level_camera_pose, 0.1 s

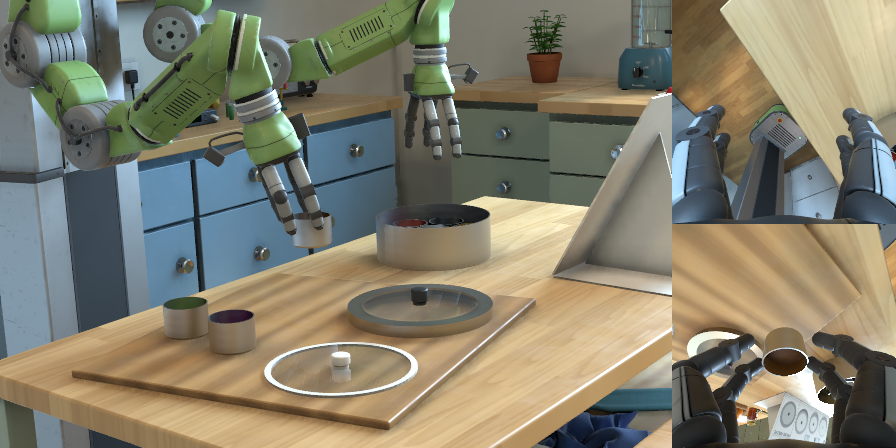R -65 326 1492, 28 96 6, -19 0 98, 60, tips 18 -38 139, 18 38 139, -18 34 148, -18 -32 148. L 160 318 2018, 0 100 0, 27 0 -96, 126, tips 18 74 147, 18 -74 147, -18 -74 147, -18 74 147. Base. Camera 446, -1 22 98, 100 5 0
R484582623528596506481500598060t500500500i500500500m500500500r500500500 L540580755500600500527500404126t500500500i500500500m500500500r500500500 B500500500

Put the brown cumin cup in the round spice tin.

R491581629529596501496500600060m500491499r500509499
